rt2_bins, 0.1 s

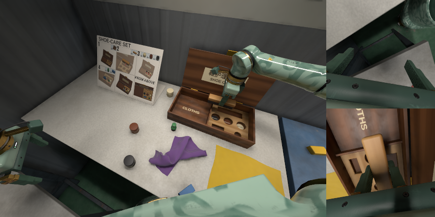R 465 -376 916, 0 1 -100, 82 -58 -1, 33. L 328 345 950, 0 0 -100, -98 -19 0, 110. Base. Head -12 52. Camera 146 -16 1349, 60 -13 -79, -21 -98 0

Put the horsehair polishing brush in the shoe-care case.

0 124 112 124 128 128 128 255 128 128 128 128 128 128 0 128 128 128 128 128
